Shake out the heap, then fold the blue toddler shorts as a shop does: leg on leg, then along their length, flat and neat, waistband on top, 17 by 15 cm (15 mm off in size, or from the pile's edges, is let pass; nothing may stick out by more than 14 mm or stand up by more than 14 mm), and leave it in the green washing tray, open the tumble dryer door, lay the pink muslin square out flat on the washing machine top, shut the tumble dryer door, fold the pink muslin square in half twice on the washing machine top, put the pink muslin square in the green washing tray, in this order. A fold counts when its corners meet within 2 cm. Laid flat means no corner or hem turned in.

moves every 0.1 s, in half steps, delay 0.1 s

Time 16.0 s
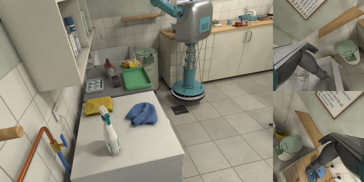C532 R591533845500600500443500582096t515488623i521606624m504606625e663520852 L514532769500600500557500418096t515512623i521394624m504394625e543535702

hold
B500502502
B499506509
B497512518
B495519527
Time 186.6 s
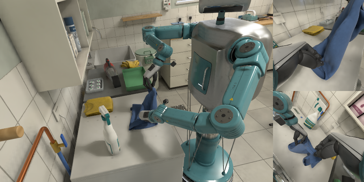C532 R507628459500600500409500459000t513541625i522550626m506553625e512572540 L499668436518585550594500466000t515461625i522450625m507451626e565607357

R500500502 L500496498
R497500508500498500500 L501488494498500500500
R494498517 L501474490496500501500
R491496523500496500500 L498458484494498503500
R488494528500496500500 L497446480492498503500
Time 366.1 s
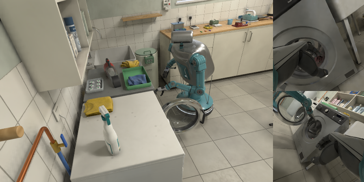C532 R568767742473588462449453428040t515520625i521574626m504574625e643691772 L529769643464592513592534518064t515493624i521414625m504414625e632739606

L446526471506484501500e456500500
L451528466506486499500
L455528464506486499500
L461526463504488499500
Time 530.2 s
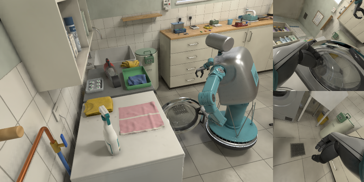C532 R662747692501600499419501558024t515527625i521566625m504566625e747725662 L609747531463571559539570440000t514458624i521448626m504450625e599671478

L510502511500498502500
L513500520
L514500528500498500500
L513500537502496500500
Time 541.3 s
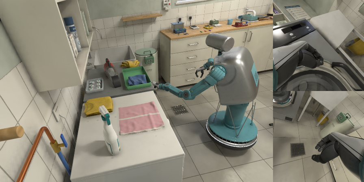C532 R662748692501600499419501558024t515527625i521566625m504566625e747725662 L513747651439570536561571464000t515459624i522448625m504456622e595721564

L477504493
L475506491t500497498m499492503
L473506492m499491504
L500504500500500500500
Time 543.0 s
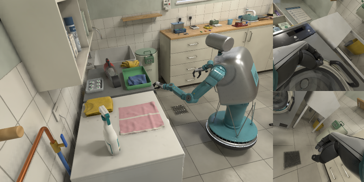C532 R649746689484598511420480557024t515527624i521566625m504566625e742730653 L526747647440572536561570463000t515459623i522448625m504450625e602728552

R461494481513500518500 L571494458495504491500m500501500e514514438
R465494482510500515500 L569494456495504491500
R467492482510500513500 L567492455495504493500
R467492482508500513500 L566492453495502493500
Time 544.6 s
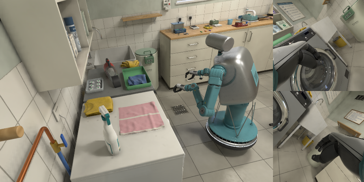C532 R623741677456584532432446549024t515527625i521566625m504566625e730736641 L577741612456584532569554452000t515458624i522448625m504450625e620731514

hold
hold
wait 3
L500500502
hold
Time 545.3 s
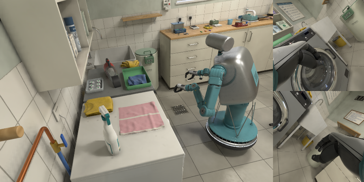C532 R623741677456584532432446549024t515527625i521566625m504566625e730736641 L577741612456584531569554452000t515458624i521448625m505450625e620731514

L500500502
Lt501498499
hold
Li500502500
R500498500 L500498500
R500492500e499496494 L500492500i500502499e510498501
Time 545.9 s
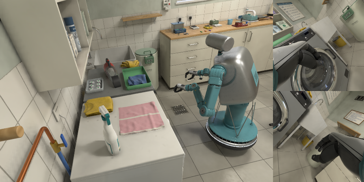C532 R623741677456584532432446549024t515527625i521566625m504566625e730736641 L577741613456584531569554452000t515459623i521448626m505450625e620731514

R500484500e498488486 L500484500e523492503
R500476500e498480484 L500476500e529486504
R500470500e498474486 L500470500e527478504
R500464500e498468488 L500464500500500502500e525472503
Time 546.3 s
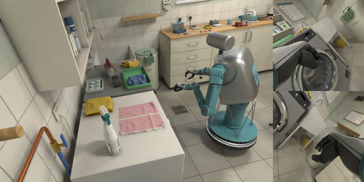C532 R623737677455584532432445549024t515527625i521566625m504566625e730732639 L577737613456584531569554452000t515459623i522448625m505450625e625728515

R500458500500500502500e498462488 L502456500e525466503
R500450500e496460488 L500450500e523462505
R500444500e495460491 L500446500e519462507
R500446500e493460493 L500446500e517462508
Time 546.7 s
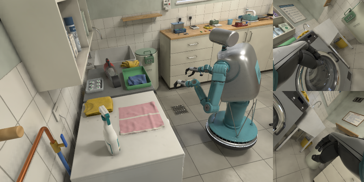C532 R623727677455583532432445548024t515527625i521566625m504566625e729724636 L577727613455584531568555452000t515459623i522448625m505450625e629721517

R500454500e495460493 L500452500502500500500e517460506
R500458500e499458494 L500458500e514460502
R500458500e499458494 L500458500500500500500e512460502
R500456500e499458494 L500456500t501497499e513458504
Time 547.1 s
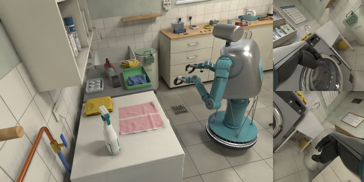C532 R623717677455583532432445548024t515527625i521566625m504566625e728715635 L577717613455583532568555452000t515459623i522448625m505450625e632712518

R500454500e499456494 L500456500e513458504
R500454500e499456494 L500456500i499503499e513458504
R500454500e499456494 L500454500e511458505
R500456500e499456494 L500456500e510458503
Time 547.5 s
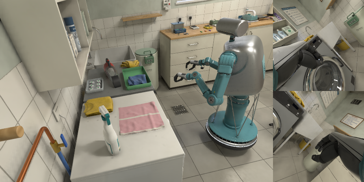C532 R623707677455583532432445548024t515527625i521566625m504566625e727706634 L577707613455584532568555452000t515458623i521448625m505450625e635703519

R500456500e499456496 L500456500e510456503
R500458500e501456496 L500458500e510456503
R500456500e499456496 L500454500e510456503
R502458500e499456494 L500456500e510456503
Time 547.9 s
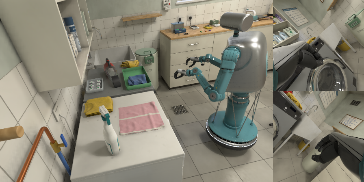C532 R623698677455583532432445548024t515527625i521566625m504566625e727697633 L577698613455584532568555452000t515458623i521448625m505450625e637694520

R500458500e499456494 L500458500t501498499e510456503
R500456498e499456494 L500458500e510456503
R500456500e499456496 L500458500e510456503
R500456500e499456496 L502456500i500502500e510456503
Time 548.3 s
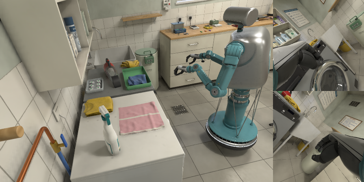C532 R623689677455583532432445548024t515527625i521566625m504566625e727687632 L577689613455584532568555452000t515459623i521449625m505450625e639685520

R500458500e499456496 L502456500e510456503
R500456500e499456496 L500456500e508456503
R500460500e499456496 L498460500e508456503
R500460500e499456496 L500458500e511456505
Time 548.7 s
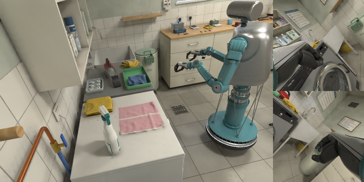C532 R623680677455583532432445548024t515527625i521566625m504566625e727678631 L577680613455584532568555452000t515459623i521449626m505450625e641676521

R500458500e499456494 L500458500i500502499e511456505
R500456500e499456494 L500458500e509456505
R500458500e499456496 L500460500i500502499e508456503
R500458500e499456496 L500458500e509456505
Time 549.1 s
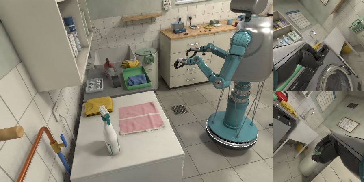C532 R623671677455583532432445549024t515527625i521566625m504566625e727668630 L577671613455584532568555452000t515459623i522449626m505450625e643666522

R500458500e499456494 L500456500e509456505
R500460500e499456494 L500458500500500498500e509456505
R500460500500500498500e499456494 L500460498e511456505
R500458500e497454496 L500460500e511456505
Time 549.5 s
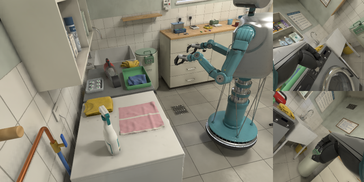C532 R623662677455583532432445548024t515527625i521566625m504566625e726659629 L577662613456584532569554452000t515459623i522449625m505450625e645657523

R500458500e499454494 L500458500e513456506
R500462500e501454492 L500462500e513456506
R500468500e503456492 L500468500e515458504
R500474500e501462492 L500474500e513464504
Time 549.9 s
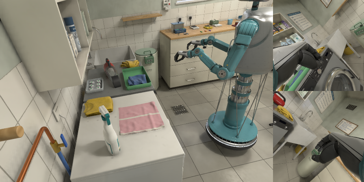C532 R623654677456584532432445549024t515527625i521566625m504566625e726649628 L577654613456584532569554452000t515459623i522449625m505450625e647648524

R500482500e499476492 L500482500e513478506
R500490500e497488494 L500490500e511490509
Re497496496 Lt501497500e507498507
hold
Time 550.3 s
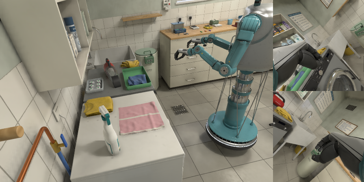C532 R623651677456584531432446549024t515527624i521566625m504566625e726646626 L577651613456584531569554452000t515459623i522449625m505450625e650645525

hold
Lt501497499
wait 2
B501502502
B504507506
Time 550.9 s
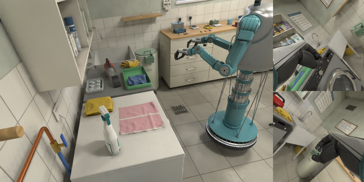C532 R623651677455584531432445548024t515527625i521566625m504566625e726646626 L577651612456584531569554452000t515458624i522448626m505450625e650645525

B509514513
B514521519
B517528525
B520534530
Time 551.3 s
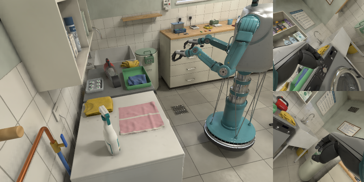C532 R607651668454584529429445545024t515527625i521566625m504566625e713646623 L565651601454584529571554456000t515458624i522448626m505450625e642645518

B524539535
B527544540
B529549544
B531553548
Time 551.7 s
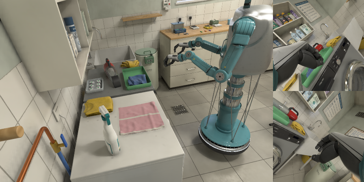C532 R576651646451584523424445536024t515527625i521566625m504566625e686646614 L542651574451584523576554464000t515458624i522448626m505450625e628645501

B533556550
B534558552
B535560554
B535561555
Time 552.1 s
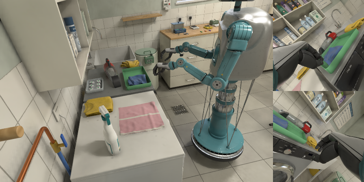C532 R538651610448584515420446524024t515527625i521566625m504566625e652646596 L516651535448584515581554477000t515458624i522448626m505450625e613645475

B535562555
B535561555
B534559554
B533557551
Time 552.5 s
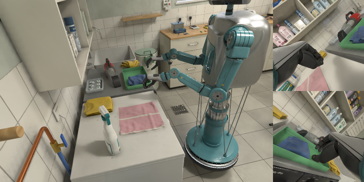C532 R505651567446584506417446510024t515527625i521566625m504566625e620646572 L496651489446584507584554491000t515458624i522448626m505450625e602645447

B532554548
B530550545
B527546542
B524541537
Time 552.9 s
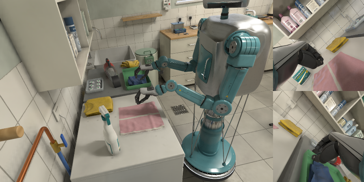C532 R483651527446584499416446498024t515527625i521566625m504566625e596646548 L485651448446584499584554503000t515458624i522448626m505450625e596645421

B522536532
B518530527
B514523522
B511516516
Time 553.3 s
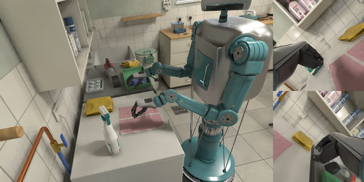C532 R473651501446584494417446491024t515527625i521566625m504566625e584646532 L481651422446584495584554510000t515458624i522448626m505450625e594645406

B507510509
hold
hold
hold
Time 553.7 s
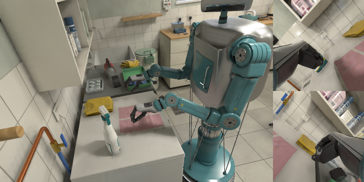C532 R471651496446584493417445490024t515527625i521566625m504566625e582646529 L481651418446584494583554511000t515458624i522448626m505450625e594645403

hold
hold
R497502492501500496500t500497500i500503500m500504500 L496502501501500496500t501498499
R494504489501500492500t500491500i500508500m500509500e478496503 L492504503501500492500t501505501i500495501m499493501e480494487
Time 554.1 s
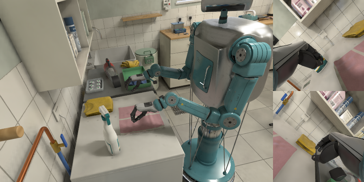C532 R471651496447584494416446490025t515527625i521567625m504567625e581646529 L481651418447585494584553511000t515458623i522448626m505450625e593645403

R487506480500500488500i500508500m500508500e463492509 L484508504500500488500t500517501i500485501m499485501e469490482
R484510472502500484500t500494500e451490511 L480510503502500484500t500524500i501479500m500475501e459486481
R481514466503498479500e442484504 L477512507503500479500i500483500m500482500e449482481
R479518464503498475500e435480499 L475514507503500475500i499488499m500489499e441476480
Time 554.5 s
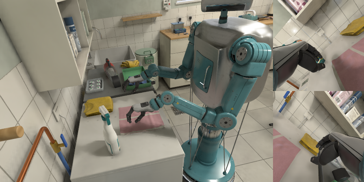C532 R469653491456590495411456488041t515519625i521574625m504575625e572644530 L477653419457590495589543512034t516479624i522430626m504429626e585642399

R475518463504498471500e428474494 L473518508502498473500t500504500e437470480
R475520463504498471500e426468492 L473520506504498471500e435468481
R477522465502500473500e432466491 L473522506504500471500t500499501e437464484
R477524467502500473500e436464490 L473524506504500473500e442464488
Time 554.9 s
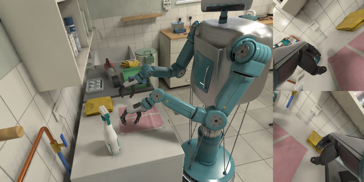C532 R464658483475597497404475487041t515519625i521575625m504575625e557638528 L472658421476597497596524513042t515483624i521425625m504426625e571636395

R478526469503498477500e442464490 L475528505503500479500i500501500e450466491
R478530471502498482500e450464489 L476530505504500481500e457468496
R478532473502500482500e455464484 L476532505504500481500e461472507
R481532476502500482500e460466475 L476532505504500481500
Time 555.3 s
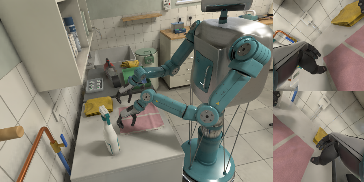C532 R460664477490600499401490486041t515519625i521575625m504575625e546630525 L468665422491600499599509514041t516482625i521425625m504426625e562629395

R486534486502500486500e475476477 L484534502502500486500
R493532493501500490500 L492532503501500490500
R497526496 L498526500
R500518500500500498500 L500516502
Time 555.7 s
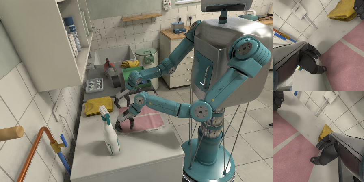C532 R458671475499600500401499486041t515519625i521575625m504575625e542626522 L466671422499600499599501514041t516482625i521426625m504426625e558626398

L500510500
hold
R500500500
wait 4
R500504500 L500502500
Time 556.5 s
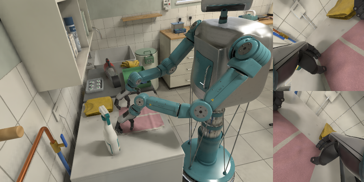C532 R459672475499600500401499486041t515519625i521575625m504575625e542626521 L466672422499600499599501514041t516482625i521426625m504426625e558627398

R500506500 L500504500
R500508500 L500504500
R500508500 L500502500
R500508498 L500504500
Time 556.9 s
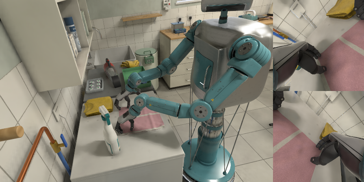C532 R459674475499600500401499486041t515519625i521575625m504575625e542626521 L466673422499600499599501514041t516482625i521426625m504426625e558627399

R500506498
R500508500 L500504500
L498504500
L498504500
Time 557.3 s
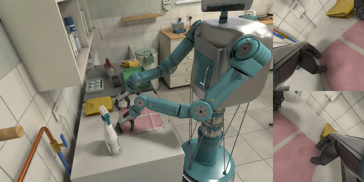C532 R458674475499600500401499486041t515518624i521575625m504575625e542626521 L466674422499600500599501514041t516482625i521426625m504426625e558627399

Rt501501500 L500504500
L500506500
R502510500
Rt501501500
Lt500499500
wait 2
Rt501505500i500495500m500495500 Lt500495500i500505500m500504501
hold
